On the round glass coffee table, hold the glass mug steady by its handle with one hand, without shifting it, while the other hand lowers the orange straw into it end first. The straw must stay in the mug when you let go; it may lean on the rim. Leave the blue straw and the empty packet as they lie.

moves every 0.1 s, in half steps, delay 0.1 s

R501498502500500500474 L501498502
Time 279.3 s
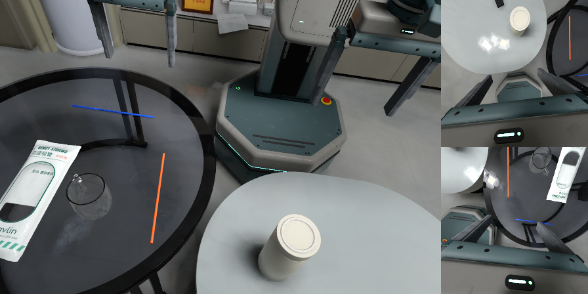C552 R465599387500600500401500510128e420549457 L569587346500600500401500510128e653533350

R504504489
R509516472500498500460
R516534444500496500500
R521552420500494500475e514478425
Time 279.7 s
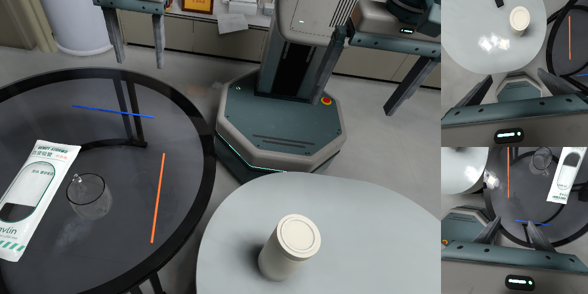C552 R465601384500600500400500510077e421548456 L569587347500600500401500510128e652533350

R523566406498494501500e519484410
R525576401498492501475
R526582403
R526586403497492499500
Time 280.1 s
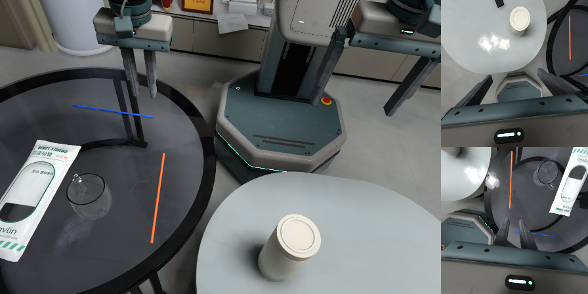C552 R469614367500600501400500506026e425544438 L569587346500600500401500510128e652533350

R526590407497494499500
R523594410497492499540
R523598415498492501540e530534407
R520602418498492501483e532542411
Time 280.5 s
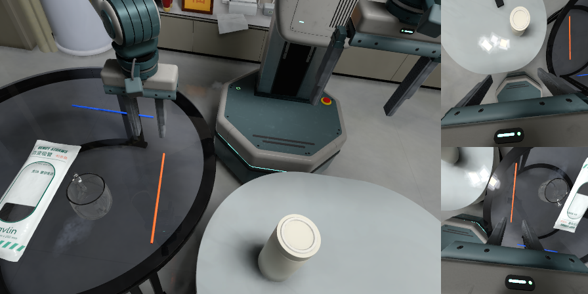C552 R473627354500600501400500502059e428544426 L569587346500600500401500510128e652533350

R519606426496494502500e533544417
R518608433496494500500e532544426
R515596447496494500500e530542436
R511580462497494499500e524534452
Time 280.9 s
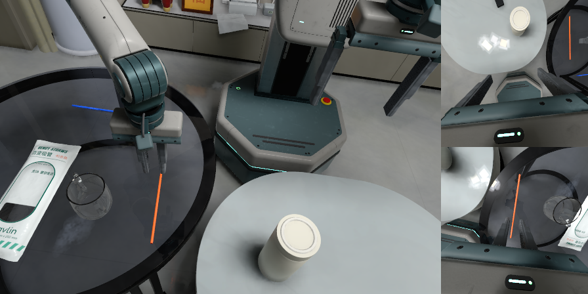C552 R476647340500600501400500498026e435552409 L569587346500600500401500510128e652533350

R507552477e516526468
R504528489
R501510497498498501500
hold
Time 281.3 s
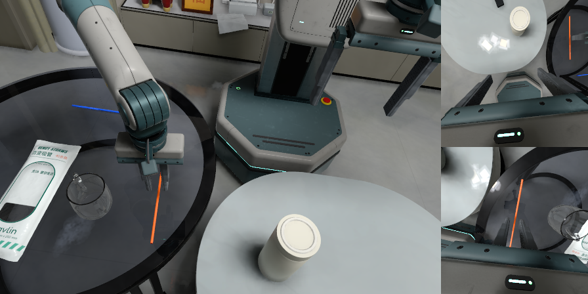C552 R477654337500600500400500496026e437555406 L569587346500600500401500510128e652533350

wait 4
R502496499
R503494501
hold
hold
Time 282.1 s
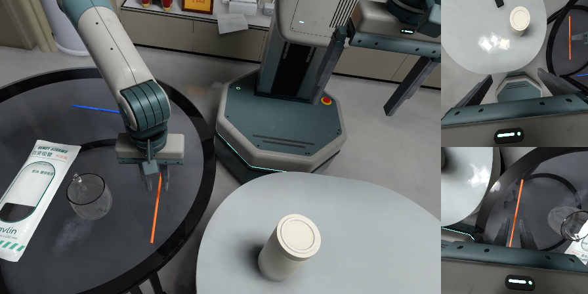C552 R477654337500600500400500496026e437555406 L569587346500600500401500510128e652533350

hold
R501498502500500500483
R499508507
R497522512500502500500
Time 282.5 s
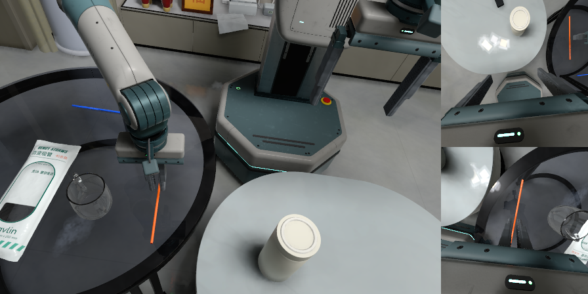C552 R477654338500600500400500496009e437555406 L569587346500600500401500510128e652533350

R496544515500504500500
R495560518500504500517
R498562514500504500500
R498554510
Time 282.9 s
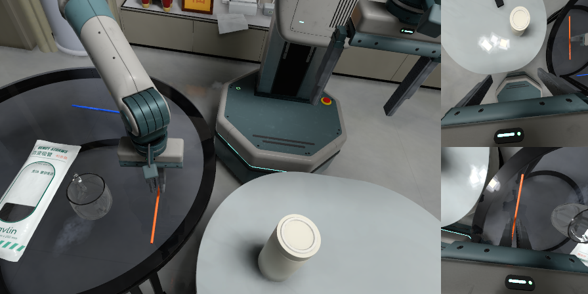C552 R476662340500600500400500497025e436558406 L569587346500600500401500510128e652533350

R500540504
R501528502e508508488
R501516502e508504488
Re504504494
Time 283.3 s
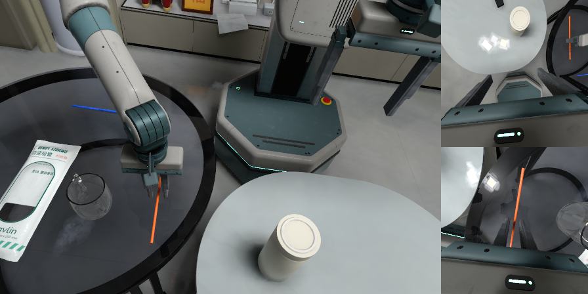C552 R476669341500600500400500498026e437562405 L569587346500600500401500510128e652533350

hold
hold
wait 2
R500498500
R500496500500500500482
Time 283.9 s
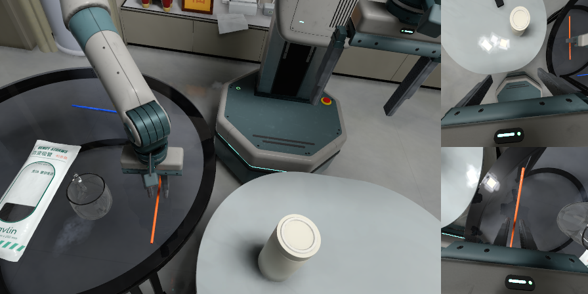C552 R476669341500600500400500498026e437562405 L569587346500600500401500510128e652533350

hold
hold
R503496501
R503494501
R501478497500504500500
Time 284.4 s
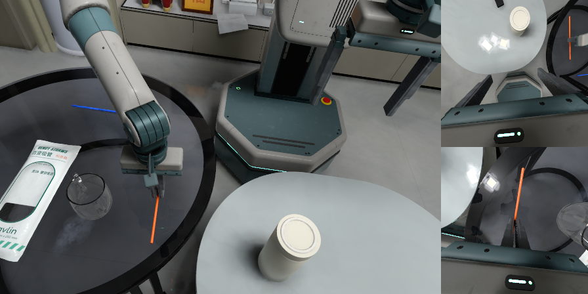C552 R476669340500600500400500498006e437562405 L569587346500600500401500510128e652533350

R501464493500510500500
R501458487500522500500
R499462483500534500500
R498474481500544500500e508486490
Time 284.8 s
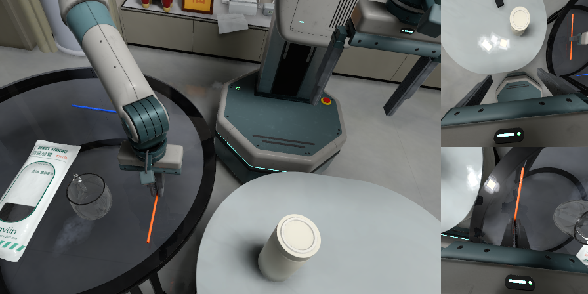C552 R476664339500600500400500506006e436560406 L569587346500600500401500510128e652533350

R498480481500548500500
R498486481501548502500
R498492481501548502500
R498496481500548500500
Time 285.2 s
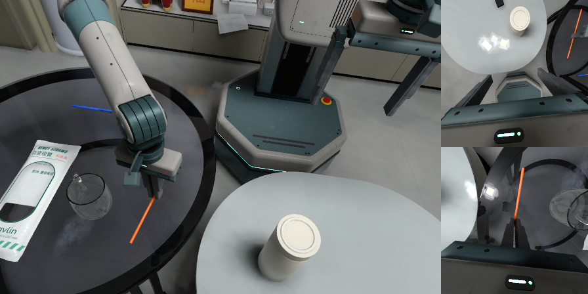C552 R475661336500600500405500532006e438558404 L569587346500600500401500510128e652533350

R498500481498548501500
R498502481498548501500
R500506480498548501500e516502477
R499516478500546500500
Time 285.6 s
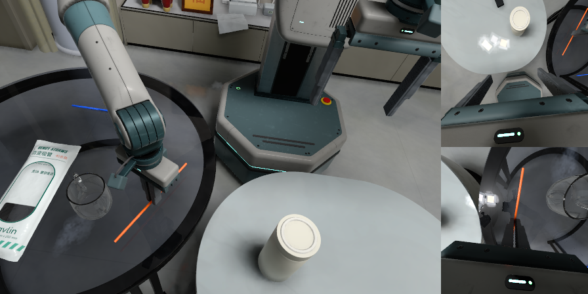C552 R474662332500600500418500557006e439559402 L569587346500600500401500510128e652533350

R499526478500540500500
R499534483500528500500
R499536487
R499526494
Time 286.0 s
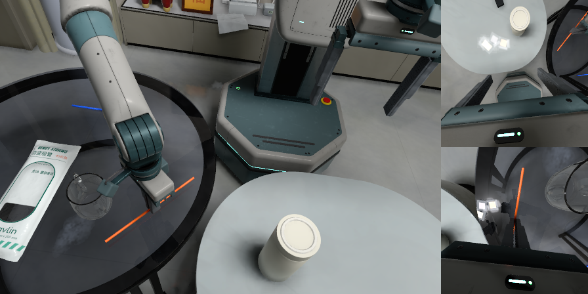C552 R474667329500600500432500573006e442561398 L569587346500600500401500510128e652533350

hold
hold
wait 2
R501498502
R501500502500500500520
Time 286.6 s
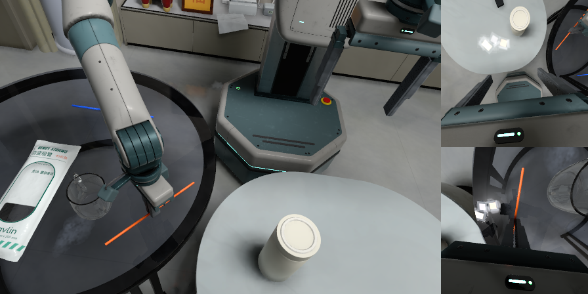C552 R474669328500600500432500574006e442563397 L569587346500600500401500510128e652533350

hold
hold
hold
R501494502 L500500500500500500489
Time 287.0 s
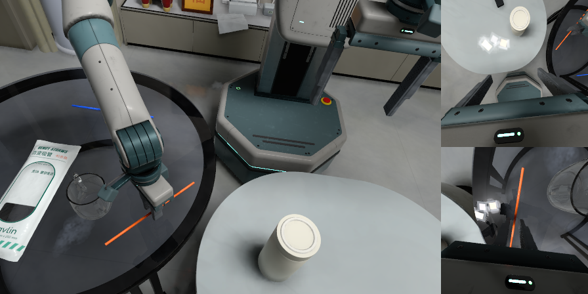C552 R474669328500600500432500574026e442563397 L569587346500600500401500510128e652533350

R499476503 L487506501496504502500
R496452502500504500500 L470514501495508502488
R491432504499516498500 L445526501491512504500
R485424505498530496500e486466522 L428536500489516505489
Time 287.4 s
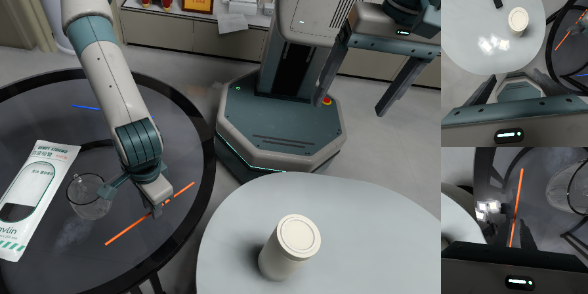C552 R474666328500600500433500574026e442561398 L567588346500600499401500512105e651534350

R479424507500540496500 L414544499488518508500
R474426510500546496503 L412548500486520508489
R466430513502548495500 L412552500486520508500
R463434515499548494500 L412554500486520508488
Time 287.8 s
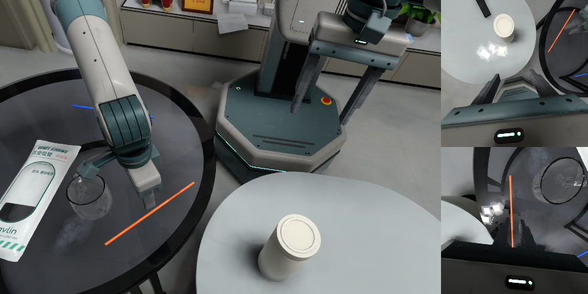C552 R470653330503600499451502587029e438555405 L552596346496600492403498523083e638538349

R456438515499548494500 L412556500485518507500
R453444517499548494505 L412558500486518508489
R447450518500548496500e479486540 L414558499486518508500e435532503
R443456519500546496500e481486540 L416560499486520508489
